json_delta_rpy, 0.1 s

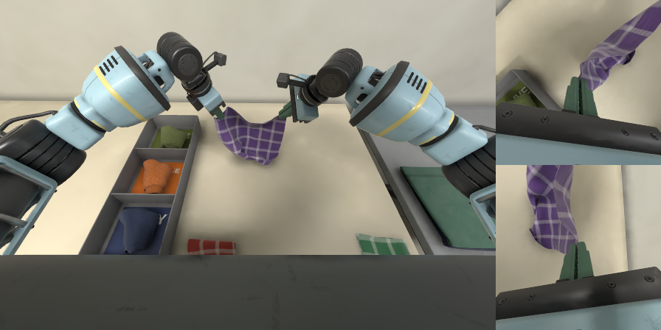R 621 -110 992, 44 35 -83, 87 7 49, 2. L 623 89 991, 30 -24 -92, -81 -58 -11, 2. Base. Head 0 54. Camera 163 0 1352, 59 0 -81, 0 -100 0

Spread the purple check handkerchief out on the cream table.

{"right": {"position": {"x": -2.3, "y": -3.0, "z": 9.4}, "rotation": {"roll": 0.7, "pitch": 2.0, "yaw": 0.0}, "grip": 0.00}, "left": {"position": {"x": -3.8, "y": 1.0, "z": 9.9}, "rotation": {"roll": 0.0, "pitch": -0.4, "yaw": -3.5}, "grip": 0.00}}
